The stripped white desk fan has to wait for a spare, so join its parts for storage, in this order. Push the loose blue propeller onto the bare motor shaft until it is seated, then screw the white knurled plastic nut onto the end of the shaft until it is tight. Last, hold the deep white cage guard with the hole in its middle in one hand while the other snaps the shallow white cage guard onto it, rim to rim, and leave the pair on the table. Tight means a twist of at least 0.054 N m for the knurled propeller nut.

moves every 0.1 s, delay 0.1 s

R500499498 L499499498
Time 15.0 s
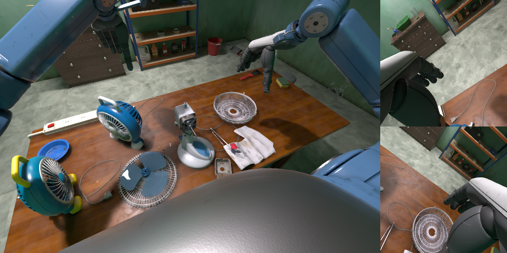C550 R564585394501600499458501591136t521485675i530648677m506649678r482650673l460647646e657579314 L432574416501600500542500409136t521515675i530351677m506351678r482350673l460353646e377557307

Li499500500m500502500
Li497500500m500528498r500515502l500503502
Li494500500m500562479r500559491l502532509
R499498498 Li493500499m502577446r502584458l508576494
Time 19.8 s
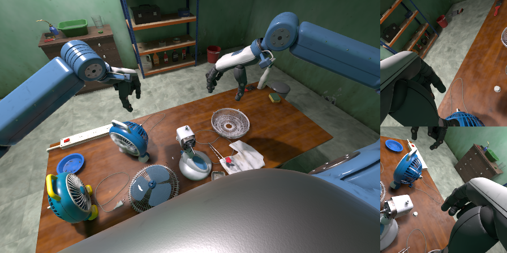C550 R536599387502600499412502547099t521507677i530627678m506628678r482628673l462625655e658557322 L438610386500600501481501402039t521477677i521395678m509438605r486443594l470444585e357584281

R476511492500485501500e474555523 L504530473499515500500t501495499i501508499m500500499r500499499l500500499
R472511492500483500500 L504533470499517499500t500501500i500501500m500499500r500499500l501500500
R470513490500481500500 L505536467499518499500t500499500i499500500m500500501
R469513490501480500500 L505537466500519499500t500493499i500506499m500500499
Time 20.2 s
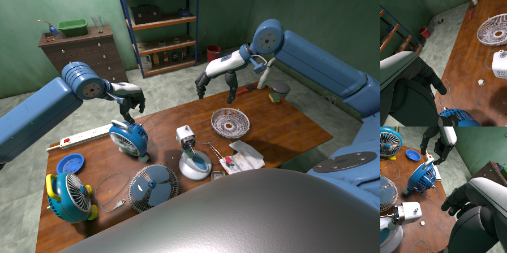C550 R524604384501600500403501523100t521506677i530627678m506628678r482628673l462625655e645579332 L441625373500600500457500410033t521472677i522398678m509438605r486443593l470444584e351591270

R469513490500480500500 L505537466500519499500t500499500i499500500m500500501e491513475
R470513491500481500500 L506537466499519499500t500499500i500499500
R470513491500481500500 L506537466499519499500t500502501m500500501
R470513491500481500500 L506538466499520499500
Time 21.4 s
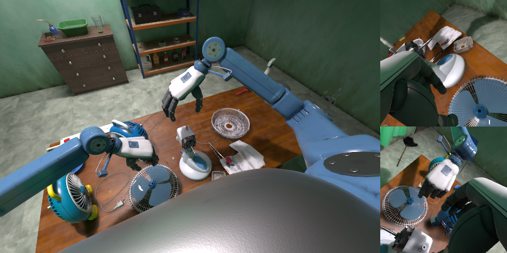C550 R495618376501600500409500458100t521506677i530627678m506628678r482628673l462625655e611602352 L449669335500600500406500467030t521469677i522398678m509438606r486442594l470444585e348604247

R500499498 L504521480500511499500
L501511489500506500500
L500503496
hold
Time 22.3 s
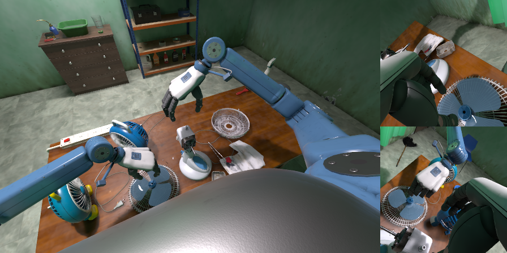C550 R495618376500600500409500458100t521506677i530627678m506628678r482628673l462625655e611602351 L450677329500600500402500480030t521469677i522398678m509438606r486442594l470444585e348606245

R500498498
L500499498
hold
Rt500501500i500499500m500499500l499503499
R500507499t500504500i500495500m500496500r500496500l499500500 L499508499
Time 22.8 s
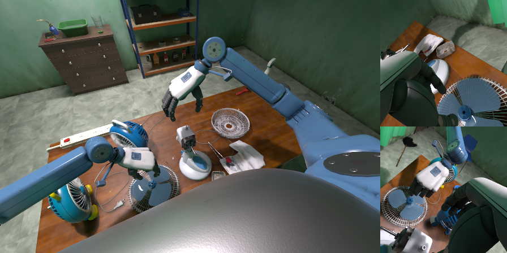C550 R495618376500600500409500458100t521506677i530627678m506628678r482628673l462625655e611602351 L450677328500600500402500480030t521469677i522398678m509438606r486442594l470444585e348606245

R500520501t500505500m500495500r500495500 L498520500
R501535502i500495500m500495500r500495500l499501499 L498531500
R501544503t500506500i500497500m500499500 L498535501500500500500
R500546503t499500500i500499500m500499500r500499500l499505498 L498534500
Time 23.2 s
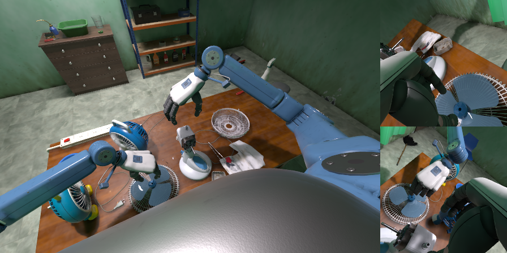C550 R495631377500600500409500458089t522512677i530621678m506622678r482623673l462620657e613606348 L450688329500600500402500480030t521469677i522398678m509438606r486442594l470444585e350611244

R500544503t499500500m500499500 L499528500
R500539501t500499500l500499500 L500520499
R500536500l499504498 L500514498
R500532499l500499500 L499508499
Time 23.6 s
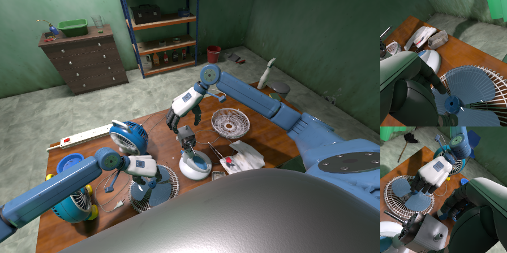C550 R495646378500600499409500458088t521512677i530621678m506622678r482622673l463617657e613610344 L449697329500600499402500480030t521469677i522398678m509438606r486442594l470444585e352614244

R500530499l498508498 L499503499
R500525498
R500521498
R500513499
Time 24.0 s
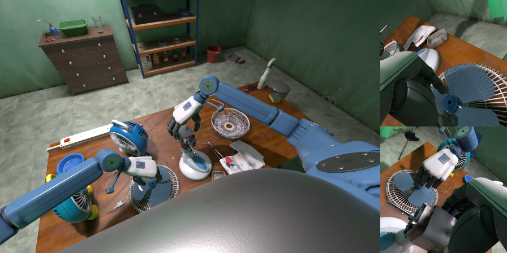C550 R495658378500600499409500458088t521512677i530621678m506622678r482622673l462621657e614614341 L449699329500600500402500480030t521469677i522398678m509438606r486442594l470444585e353615244

Rl500500499
hold
Rl500499500
Rl498507498
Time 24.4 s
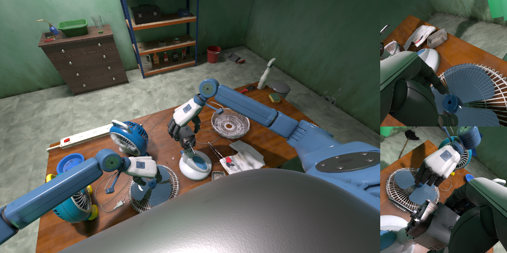C550 R495661378500600500409500458088t521512677i530621678m506622678r482622673l463617658e614615340 L449699329500600500402500480030t521469677i522398678m509438606r486442594l470444585e353615244

hold
hold
R499499499
hold
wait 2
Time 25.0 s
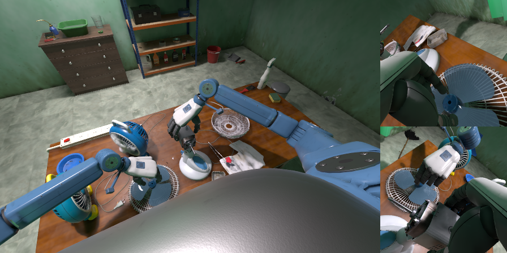C550 R495661378500600500409500458088t521512677i530621678m506622678r482622673l462619657e613615340 L449699329500600500402500480030t521469677i522398678m509438606r486442594l470444585e353615244

hold
L500500499
L500502499
L500503499
L500503499
L500503499
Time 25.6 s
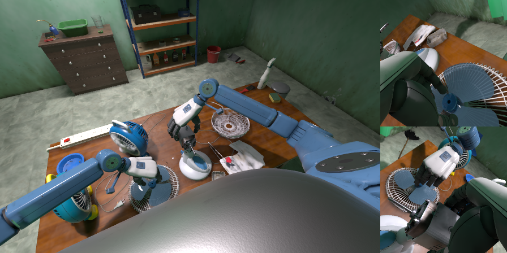C550 R495661378500600500409500458088t521512677i530621678m506622678r482622673l462619657e613615340 L449700329500600500402500480030t521469677i522398678m509438606r486442594l470444585e353615244

L500504499
L500504499
L500504499
L500503499
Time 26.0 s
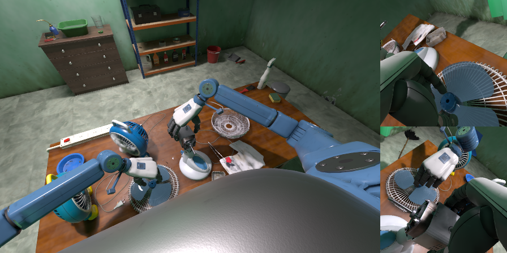C550 R495661378500600500409500458088t521512677i530621678m506622678r482622673l462619657e613615340 L449702329500600500402500480030t521469677i522398678m509438606r486442594l470444585e354616244

L500503499
L500503499500499499500
L500503499
hold
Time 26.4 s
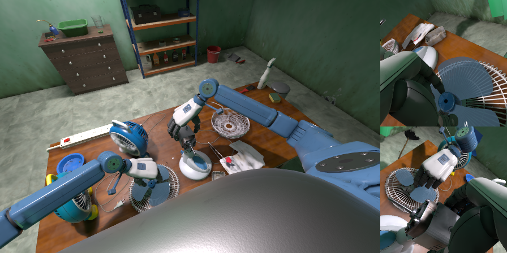C550 R495661378500600500409500458088t521512677i530621678m506622678r482622673l462619657e613615340 L449703329500600500402500479030t521470677i522398678m509438606r486442594l470444585e354616243

L500499499t500499499
hold
Li499500500
hold
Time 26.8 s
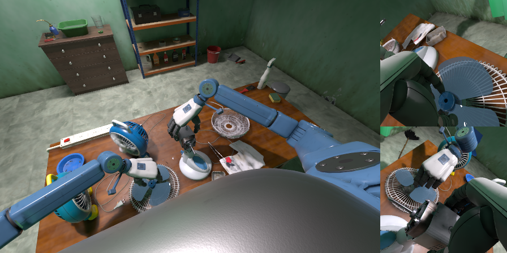C550 R495661378500600500409500458088t521512677i530621678m506622678r482622673l462619657e613615340 L449703329500600500402500479030t522469676i522398678m509438606r486442594l470444585e354617243

hold
hold
Rt500504500i500496500m500496500r500497500l499506498 L500499498
Rt500507500i500493500m500493500r500493500l499503498
Rt500510500i500490500m500490500r500490500l499499498 Lt500500501
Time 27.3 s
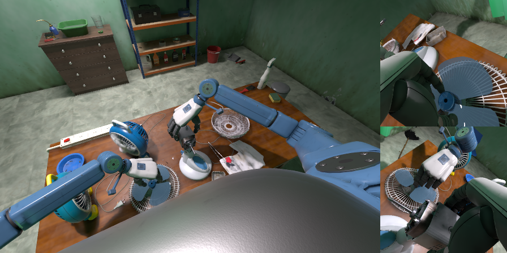C550 R495661378500600500409500458084t521514677i530619678m506619678r482621673l462619657e613615340 L449703329501600500402501479030t522469676i521398678m509438606r486442594l470444585e354617243

Rt500511500i500501500m500499500r500489500l499498498
Rt500499500i500499500m500500499r500495500l499497498
Rt500505499i500496499m500499499r500499500l499497499
Rt501517497i500488499m500494499r500499500
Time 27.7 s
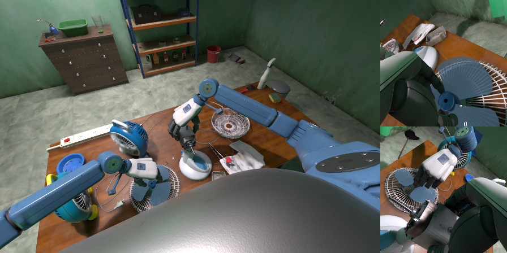C550 R495661378500600500409500458075t521521677i530617678m506616678r482611673l461616655e614615340 L449703329501600500402501479029t522469677i521398678m509438606r486442594l470444585e354617243

Rt502529495i500483499m500491499r500497499
Rr500496499
Rt502529495i500480498m500489499r500496499l500498500 Lt499501499
Rr500496500l500497500
Rt502529494
Rt502530494
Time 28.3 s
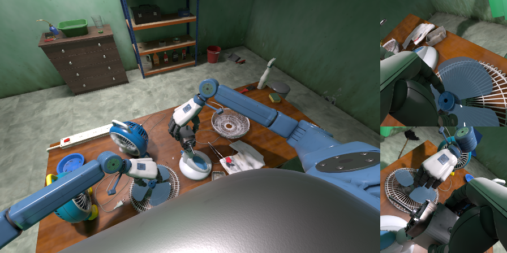C550 R495661378500600500409500458069t522524676i530615678m506614678r482610672l461612655e613615340 L449703329501600500402501479030t521469676i521398678m509438606r486442594l470444585e354617243

hold
Lt500500501
Lt500498501i500503500
Lt500494500i500507500
Lt500491500i500510500
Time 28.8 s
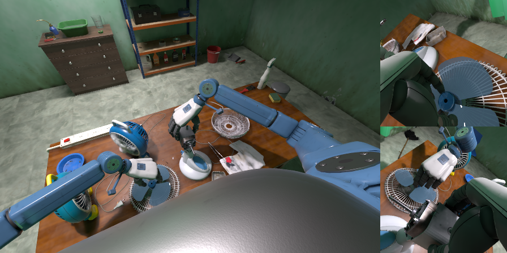C550 R495661378500600500409500458069t522524676i530615678m505614678r482610673l461611655e614615340 L449703329501600500402501479030t521470677i521398678m509438606r486442594l470444585e354617243

Lt501489500i500501500
Lt501488500i500498500
Lt501497499i501506499m500500499r500500499l500500499
Lt501496498i502514498m500500496r500500496l500500497
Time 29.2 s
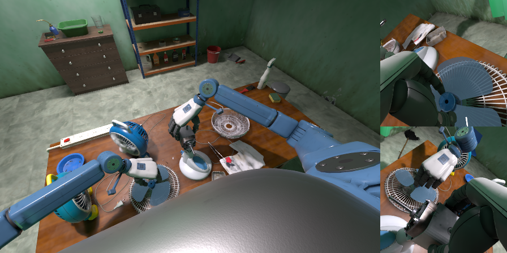C550 R495661378500600500409500458069t522524676i530615678m505614678r482610673l461611655e614615340 L449703329500600500402500479021t521462677i521400678m509438606r486442594l470444585e354616243

Lt501493497i502519496m500501495l501500496
Lt501490497i502515496m500500495r500500496
Lt501486497i501513497m500500495r500500496l501499496
Lm500500495r499500496
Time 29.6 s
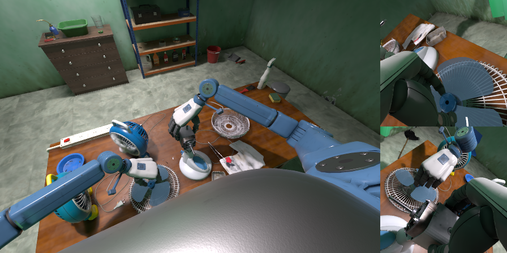C550 R495661378500600500409500458069t522524676i530615678m505614678r482610673l461611655e613615340 L449703329501600500402501479021t521464677i522405678m509439601r486443590l471444581e354617243

Lt501487497m500500496r499499496l500499497
Lt501487497m500500496r500499496l500499497
L500495499m500500496r500499496l500499497
L500487499m500500496r500499496l500499497
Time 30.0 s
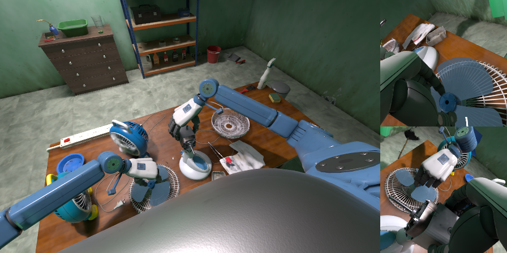C550 R495661378500600500409500458069t522524676i530615678m505614678r482609673l461611655e614615340 L449703329501600500402501479021t521464676i521405678m509439595r486442585l470443577e354616243

Rt501530495r501496499 L501476498501500501500
L503468497502500502500m500498498r499498498l500499498
L509465493506500504500
L516466488512500507500
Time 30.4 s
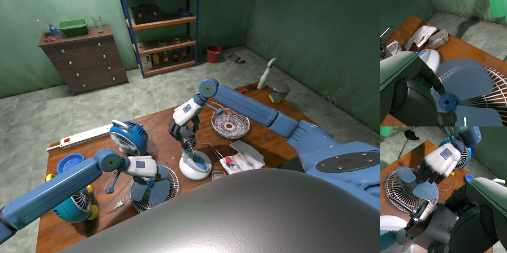C550 R495661378500600500409500458069t522524677i530615678m505614678r483609672l461611655e614615340 L450695329499600501402499479021t521464676i521405678m509438591r486441581l469442574e352614243

L522471484516500509500m500499499r500498498
L524476483517500510500
L524481483517500510500
L524484484518500510500
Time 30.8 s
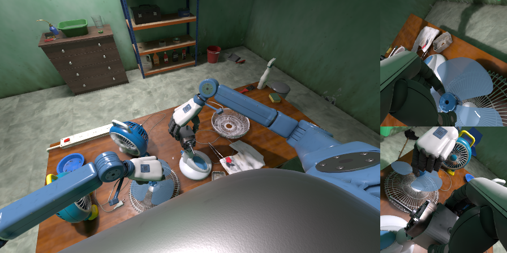C550 R495661378500600500409500458069t522524677i530615678m505614678r483609672l461611655e613615340 L457683325488597520403492478022t521464676i521405678m509436589r486439579l469441573e351614240

L524485484518500510500
L524486484518500510500
L525486485517500510500
L525487487518499510500
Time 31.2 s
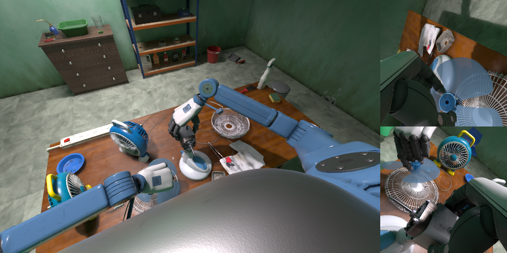C550 R495661378500600500409500458069t522524677i530615678m505614678r483609672l461611655e613615340 L465676320475587543404485474022t521464676i521405678m509436589r486439579l469441573e357623236

L527489489518500510500
L528490490518500511500
L530491493518500511500
Rt500530494m501489498r500497500 L532493496518500511500
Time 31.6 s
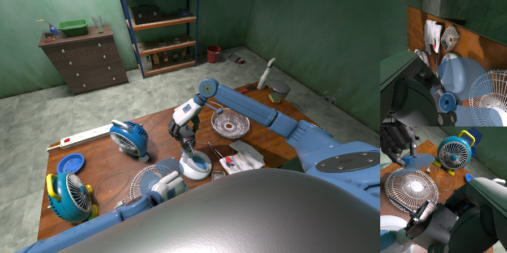C550 R495661378500600500409500458069t522524677i530615678m505614678r483609672l461611655e613615340 L475670318464569562407479469022t521464676i521405678m509436589r486439579l469441573e369635234

L533495501518500511500
L535497505518499511500
L537498508518500511500e543521512
L539500509517500511500e542517515
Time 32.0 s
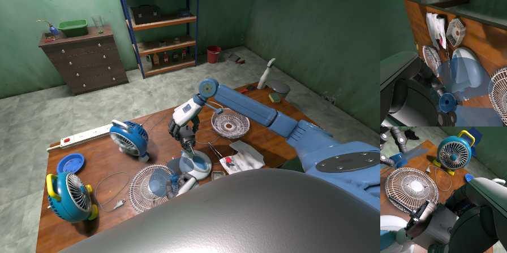C550 R495661379500600500409500458069t522524677i530615678m506614678r482610673l461611655e613615340 L487666319454546576411475462022t521464676i521405678m509436589r486439579l469441573e386646235

L539500512517500510500e541514517
L539500513518500510500t500487497i502513497e541511516
L538500514518500510500e539509518
L536500516517501510500e537505520
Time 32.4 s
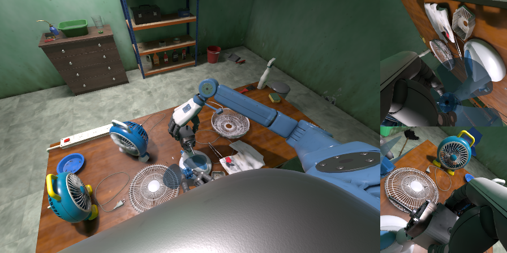C550 R495661378500600500409500458069t521524677i530615678m506614678r482610673l461611655e613615340 L503664325448520583416472454022t521463676i521405678m509436589r486439579l469441573e403653241

L528501520514501509500e528502520
L516500523510501506500e516497519
L504500522505501503500
L497500518
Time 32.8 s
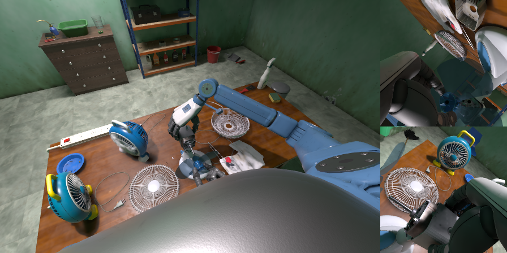C550 R494661378500600500409500458069t521524677i530615678m506614678r482610673l461611655e612615340 L514663333446496584420472447022t521463676i521405678m509436589r486439579l469441573e416654248

L495500510
L497499504500501500500
hold
hold
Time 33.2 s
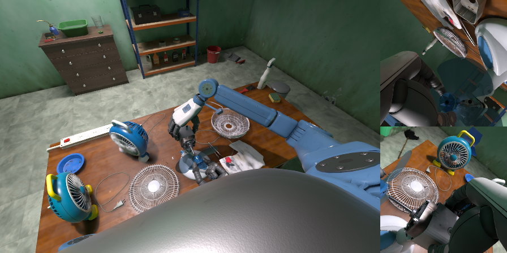C550 R494661378500600500409500458069t521524677i530615678m506614678r482610673l461611655e613615340 L513663338447494584420472447022t521463676i521405678m509436589r486439579l469441573e415653250

hold
L495501502
L492502505
L493501504
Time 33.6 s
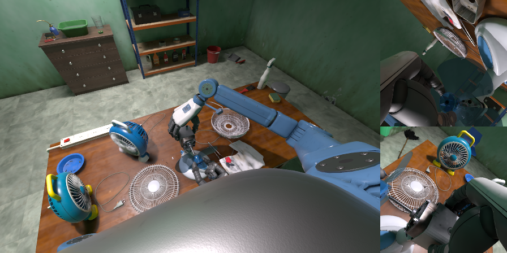C550 R494661378500600500409500458069t521524677i530615678m506614678r482610673l461611655e612615340 L512664339447494585419472448022t521463676i521405678m509436589r486439579l469441573e415653251

L497500501
hold
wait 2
L499499500
L499499501
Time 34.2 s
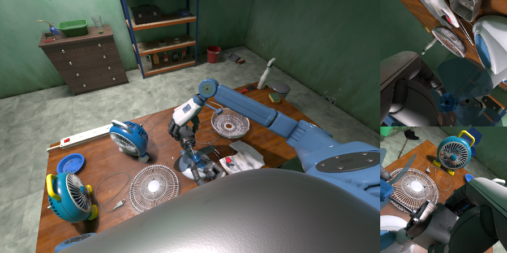C550 R494661378500600500409500458069t521524677i530615678m506614678r482610673l461611655e613615340 L511664340447494585419472448022t521463676i521405678m509436589r486439579l469441573e413653251

L498499503
L498499504
R500499499500500500500 L500499498
L499499498
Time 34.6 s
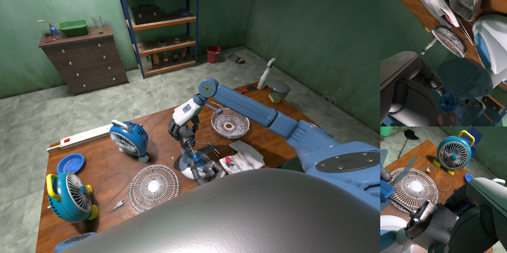C550 R494661379500600500409500458069t521524677i530615678m506614678r482610673l461611655e612615340 L511664341447494585419472448022t521464676i521405678m509436589r486439579l469441573e413652251

hold
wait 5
L499498500
L499498501
hold
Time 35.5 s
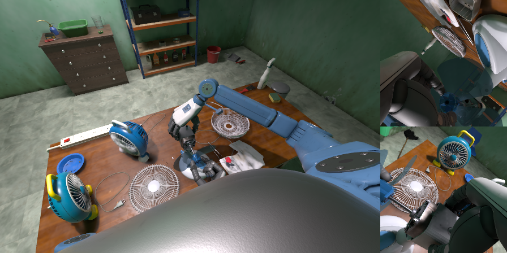C550 R494661378500600500409500459069t521524677i530615678m506614678r482610673l461611655e613615340 L511664341447494585419472448022t521464676i522405678m509436589r486439579l469441573e413653251

L499499500
L499499500
L499499501
L498499501
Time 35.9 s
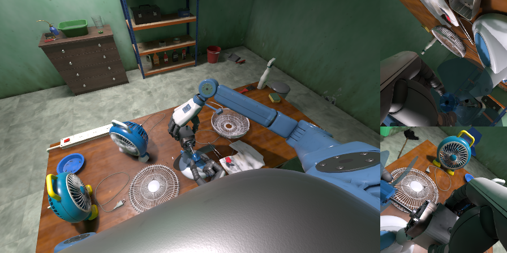C550 R494661378500600500409500459069t521524677i530615678m506614678r482610673l461611655e613615340 L510664342447494585419472448022t521464676i522405678m509436589r486439579l469441573e413652251

L498499501
L498499501
L499499502
L499499502
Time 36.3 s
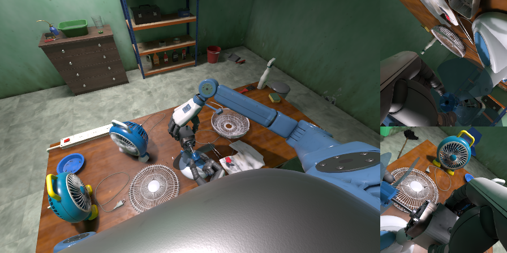C550 R494661378500600500409500459069t521524677i530615678m506614678r482610673l461611655e613615340 L510664342447494585419472448022t521464676i521405678m509436589r486439579l469441573e413652251

L498499501
L498499501
L498499501
L498499502
